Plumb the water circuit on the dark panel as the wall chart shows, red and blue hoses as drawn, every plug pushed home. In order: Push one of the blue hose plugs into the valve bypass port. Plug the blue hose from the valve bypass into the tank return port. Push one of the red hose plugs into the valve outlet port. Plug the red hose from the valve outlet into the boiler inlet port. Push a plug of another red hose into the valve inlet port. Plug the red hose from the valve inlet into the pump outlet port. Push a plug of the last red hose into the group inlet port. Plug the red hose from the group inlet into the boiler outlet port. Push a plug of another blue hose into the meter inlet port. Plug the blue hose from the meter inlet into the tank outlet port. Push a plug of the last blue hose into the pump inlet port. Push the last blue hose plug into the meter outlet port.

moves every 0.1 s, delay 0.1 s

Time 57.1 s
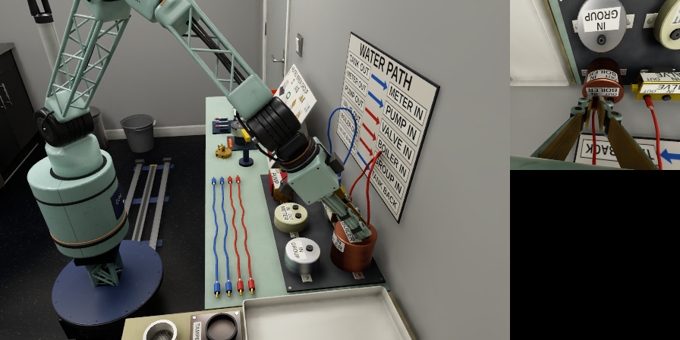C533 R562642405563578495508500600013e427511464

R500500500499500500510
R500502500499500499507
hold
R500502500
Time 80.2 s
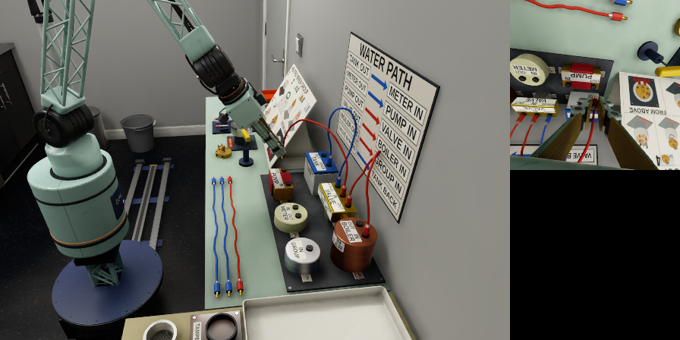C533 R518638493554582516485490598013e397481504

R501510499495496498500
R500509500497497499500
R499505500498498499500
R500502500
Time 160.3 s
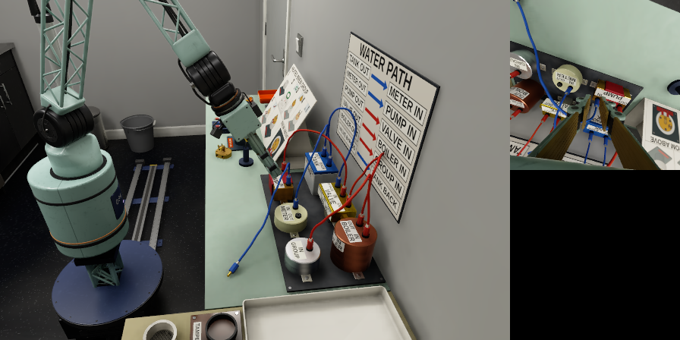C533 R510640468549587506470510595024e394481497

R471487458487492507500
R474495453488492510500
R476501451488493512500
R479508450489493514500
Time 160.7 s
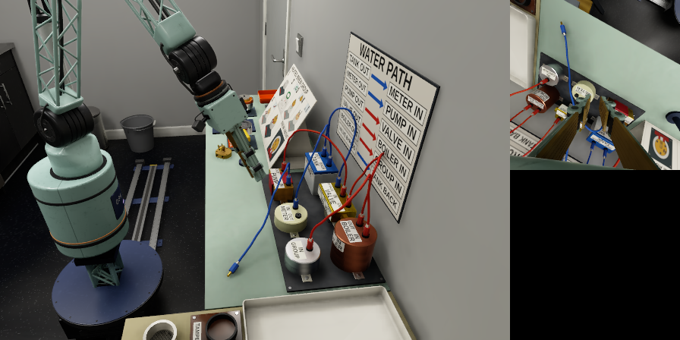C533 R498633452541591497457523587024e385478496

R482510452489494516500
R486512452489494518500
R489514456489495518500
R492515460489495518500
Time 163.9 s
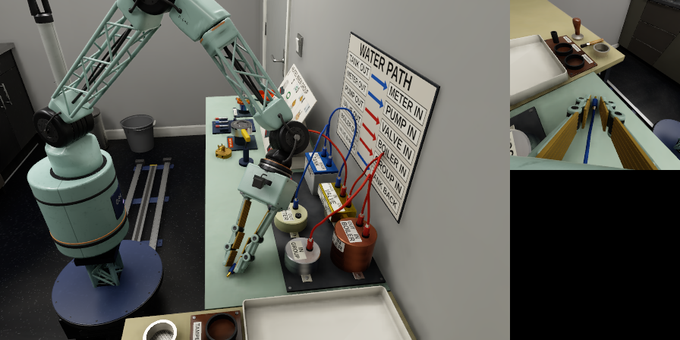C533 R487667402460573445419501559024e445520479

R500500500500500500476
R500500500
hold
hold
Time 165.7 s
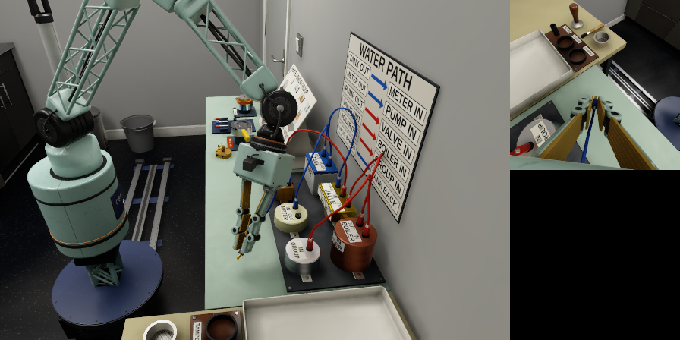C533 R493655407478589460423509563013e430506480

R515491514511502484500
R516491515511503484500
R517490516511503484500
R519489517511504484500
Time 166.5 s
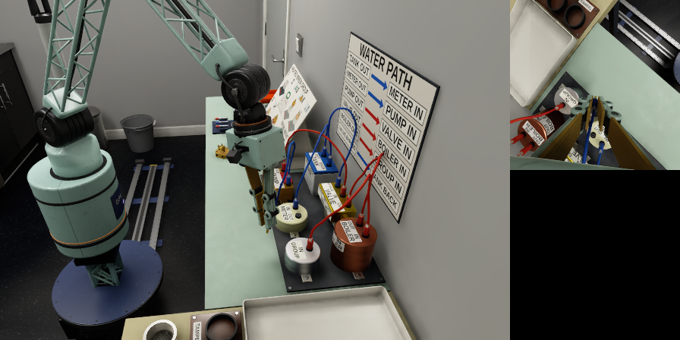C533 R508647421517598486437521574013e412494480

R525489523512506486500
R526490523513505487500
R525491523514505488500
R523497521516505490500
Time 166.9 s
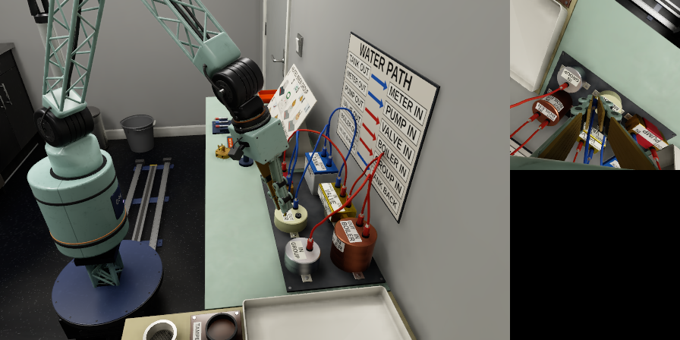C533 R518642431534594499448519583013e408492480

R519503518516505492500
R514508512515504493500
R509510507513504494500
R505510503510503496500
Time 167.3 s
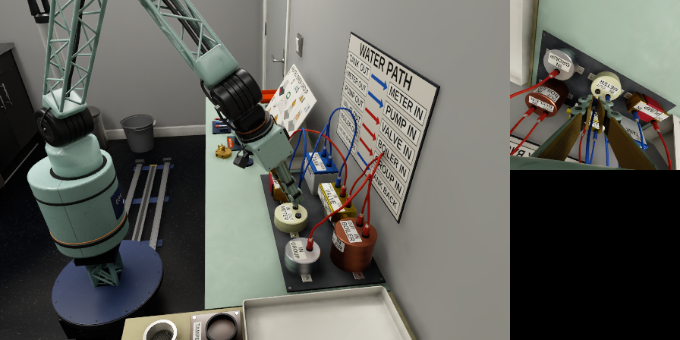C533 R525643438544589515456507589013e410495476

R502508501507502498500
hold
hold
hold
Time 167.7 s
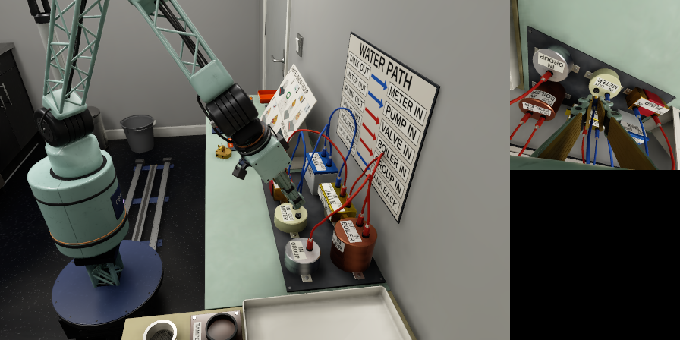C533 R526646438546586521458500591013e412497471

hold
R500502501
R500504500
R500505500500499499500
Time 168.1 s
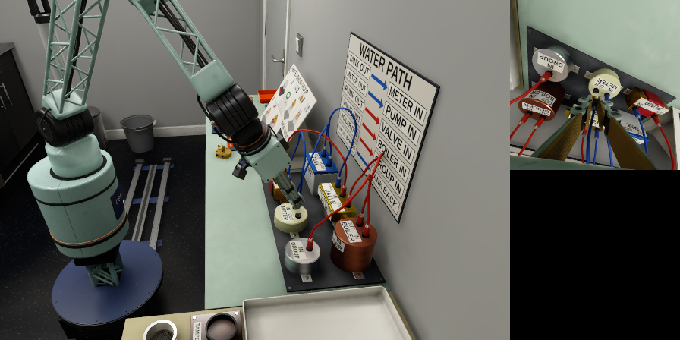C533 R526646438546586521458500591013e412497471

R500505500
R500506500500499499500
R500506500499499499500
R500506500
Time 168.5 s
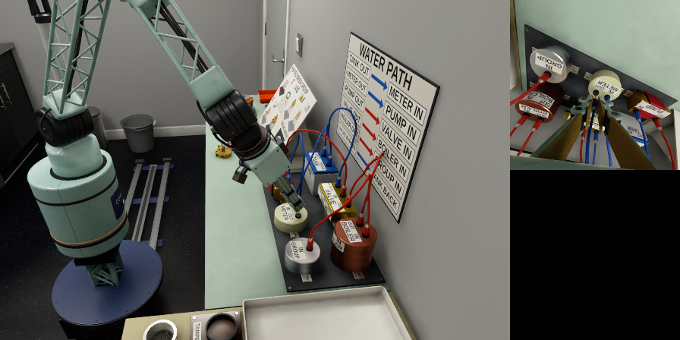C533 R526649438547586522457501590013e413498470

R499505501
R500506501500499500500
R500506500
R500506500
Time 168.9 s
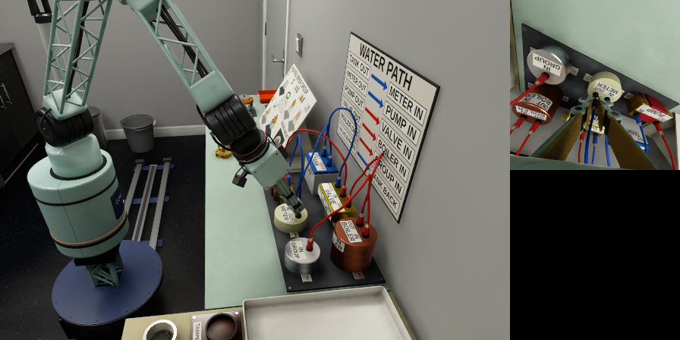C533 R526651438547585522456502590013e414499469

R500506500
R500506500
R500507500
R500508500
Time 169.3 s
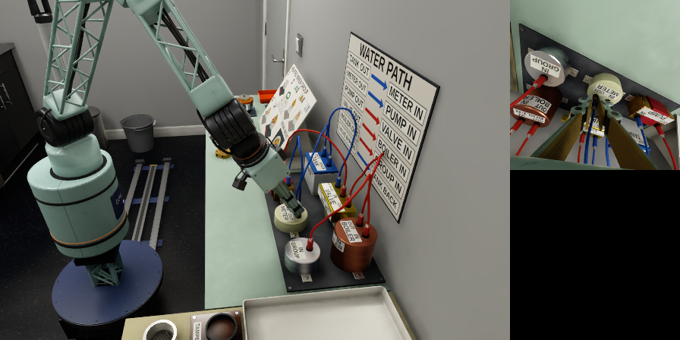C533 R526653438548585522456502590013e415500469

R500508500
R500510501
R500511501
R500512501
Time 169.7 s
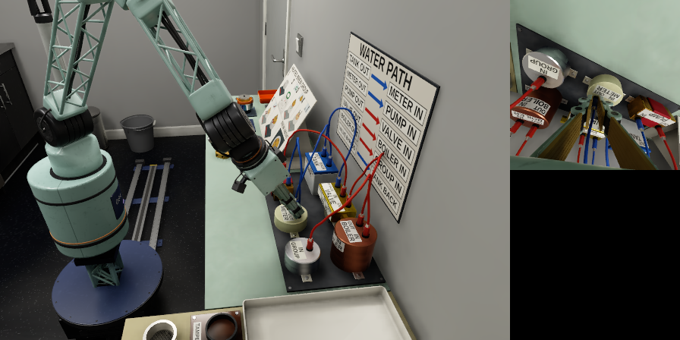C533 R526655438548585522456502590013e416501468

R500512500
R501501500500500500500
R501500500499500501500
hold
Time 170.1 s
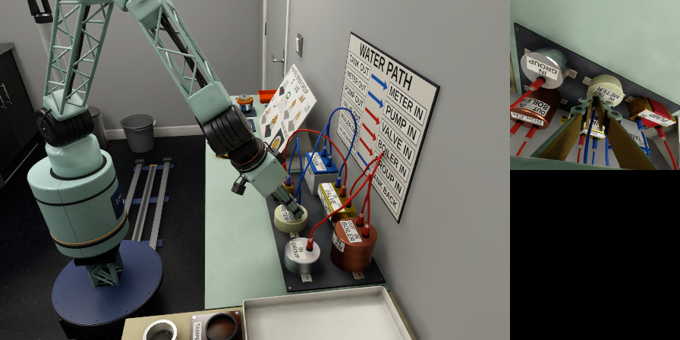C533 R526655438549584523456502590013e416501467

hold
hold
hold
hold
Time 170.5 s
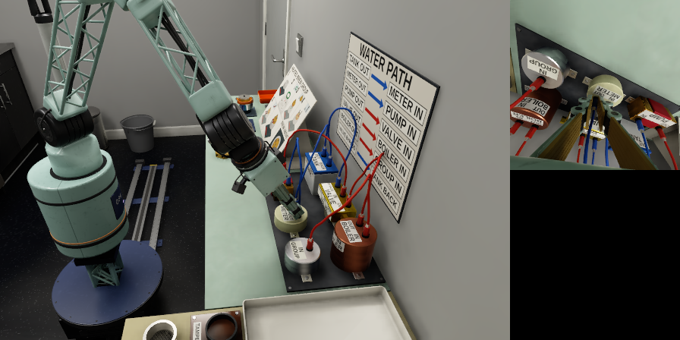C533 R526655438548585522456502590013e416501468

R500501500500500500515
hold
hold
hold
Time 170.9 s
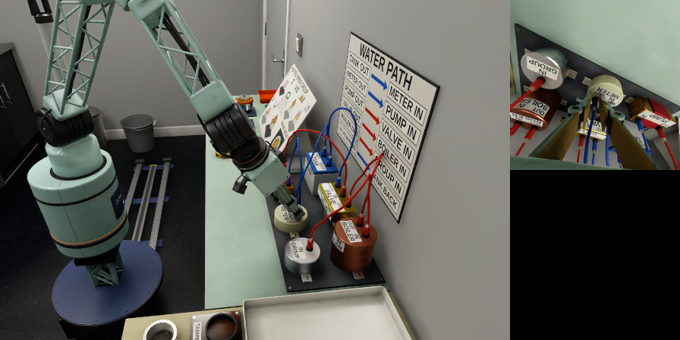C533 R526656438548585522456502590027e416501468

hold
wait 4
R499498500
R497494499
R493488497
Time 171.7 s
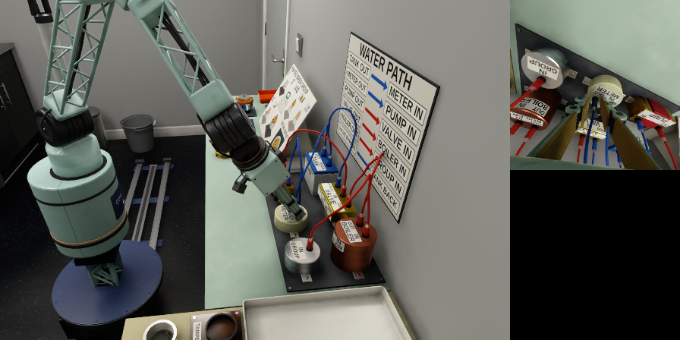C533 R526655438548585522456502590028e416501468

R490483496
R483478495
R476474494500500501500
R466473493
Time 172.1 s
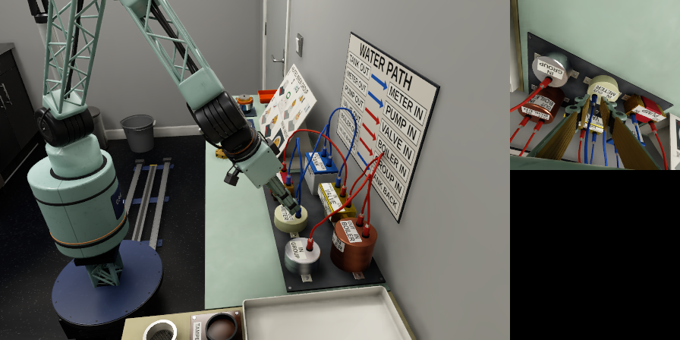C533 R520647436548585522456502590028e410497469

R460475493
R458480494
R461486495
R470494497
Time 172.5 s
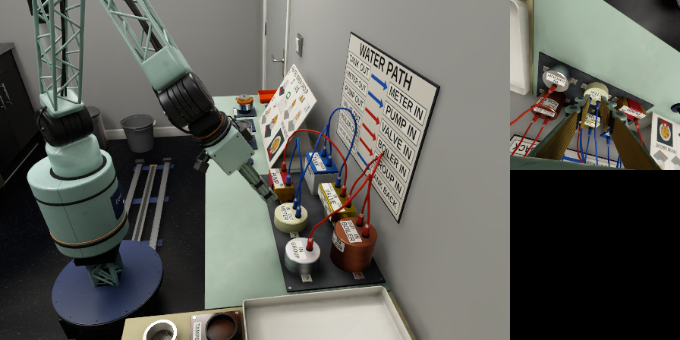C533 R504637434549585521456503590028e396488473

R479498498
R490501499
R496501500
hold
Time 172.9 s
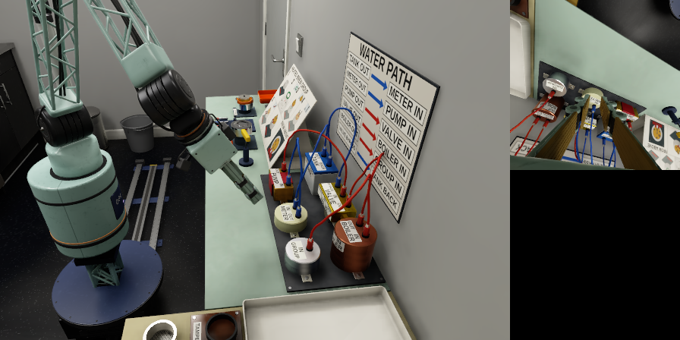C533 R496636433548585521456502590028e390485474

hold
hold
hold
hold
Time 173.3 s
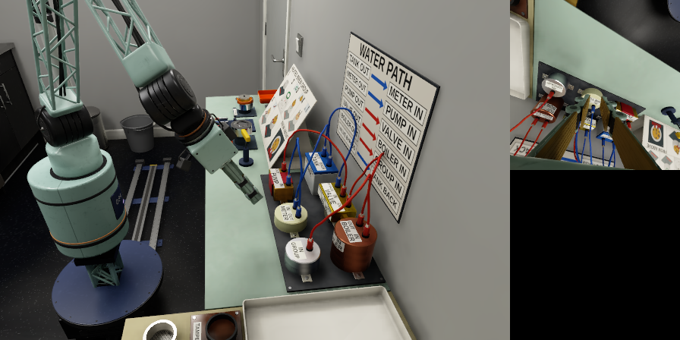C533 R496636433547585522456502590028e390486474

hold
hold
hold
hold
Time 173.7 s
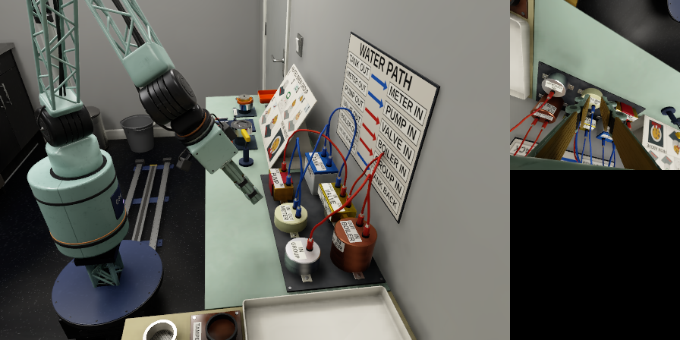C533 R496636433547585522456502590028e390486474

hold
hold
hold
hold
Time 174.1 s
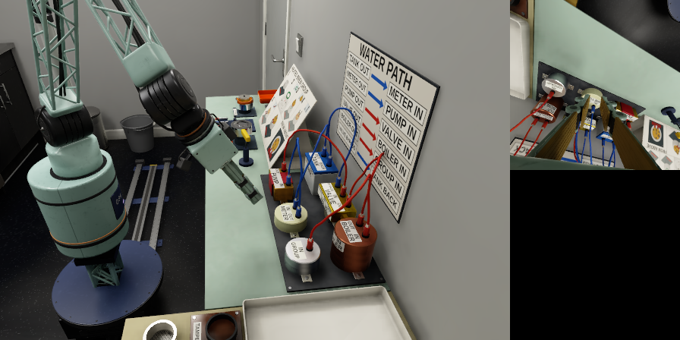C533 R496636433547585522456502590028e390486474

done
